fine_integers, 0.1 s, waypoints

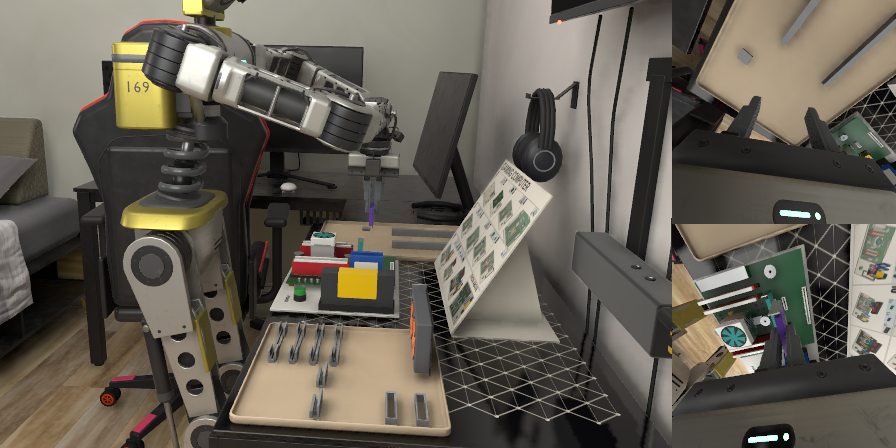R 383 88 923, 0 0 -100, 100 -5 0, 8. L 381 392 911, 0 0 -100, 47 -88 0, 62. Base. Camera 392 -1267 1228, -6 97 -25, 100 7 2
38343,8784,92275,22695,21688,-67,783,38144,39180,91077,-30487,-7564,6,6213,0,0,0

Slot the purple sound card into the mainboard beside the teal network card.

38389,9171,85064,22431,21994,70,0,38150,39146,91109,-30465,-7548,-26,6213,11,0,-3
